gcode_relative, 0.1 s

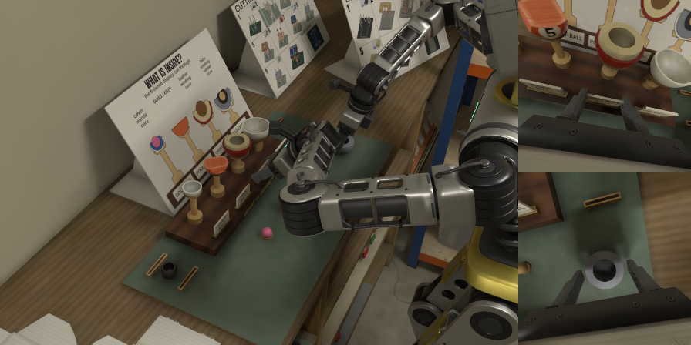R 421 -182 46, 26 0 -97, 0 -100 0, 78. L 545 37 64, 71 -1 -71, 0 -100 2, 59. Base. Camera 54 1018 992, 35 -68 -65, -89 -46 0

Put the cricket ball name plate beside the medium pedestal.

T2 G91 G1 X0.2 Y-0.2 Z-0.3 A0.0 B0.0 C0.0 S51.9
